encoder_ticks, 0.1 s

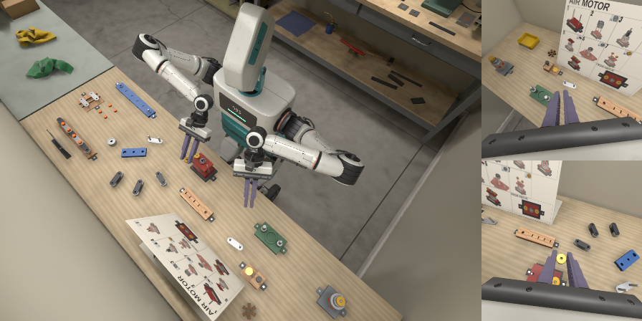R joints 132 26 -106 134 -98 72 101, 409 -56 147, 60 8 -80, 14 -99 0, 25. L joints 140 54 -106 129 -86 101 102, 411 287 223, 47 33 -82, 57 -82 0, 9. Torso joints 288. Base. Camera 700 456 1151, -38 -29 -88, -65 76 3
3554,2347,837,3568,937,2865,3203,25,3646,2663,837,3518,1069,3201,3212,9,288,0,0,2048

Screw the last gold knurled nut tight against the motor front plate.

3565,2261,888,3563,968,2876,3259,19,3647,2663,838,3518,1070,3201,3211,10,287,0,0,2048
